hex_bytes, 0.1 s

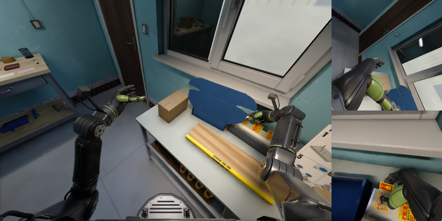R 521 548 458, -57 78 26, 72 33 61, 29, tips 15 23 124, 24 67 125, 6 67 125, -10 40 66, -21 39 60. L -118 286 389, 85 2 53, 52 -22 -82, 96, tips 16 23 117, 21 -117 118, 4 -117 119, -13 -118 115, -28 -115 95. Base. Head 0 46. Camera 633, 0 72 70, 100 0 0

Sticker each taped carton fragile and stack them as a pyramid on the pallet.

80E80A7F17E58027EBC8E80180E8008007EC8008007EC800800800800800800800800800800800800800000800800800800800800800800800800800800800800800800800800800800
